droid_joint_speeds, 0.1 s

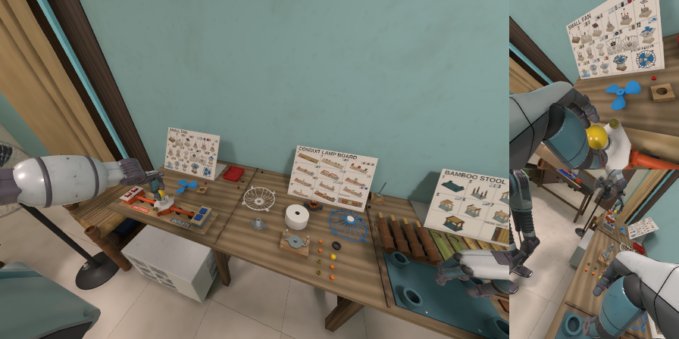R joints 73 85 -76 108 119 -63 -74, 485 -428 1020, 0 -1 -100, 8 100 -1, 27, tips 21 25 154, 22 91 155, 9 55 92. L joints 84 90 -99 100 45 -47 76, 554 698 938, 1 -1 -100, -76 -65 0, 51, tips 22 -22 153, 34 -93 155, 9 -94 155. Torso joints 554. Base. Camera 129 29 1549, 76 27 -60, 34 -94 0

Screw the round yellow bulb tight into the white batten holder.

[-0.02, -0.01, -0.02, -0.01, -0.01, 0.01, 0.00, 0.77, 0.000, 0.000, 0.000, 0.000, 0.000, 0.000, 0.000, 0.000, 0.000, 0.95, -0.39, -0.95, -0.10, 0.15, -1.28, 1.60, 0.57, 0.000, 0.000, 0.000, 0.000, 0.000, 0.000, 0.000, 0.000, 0.000, 0.009, 0.000, 0.000, 0.00]
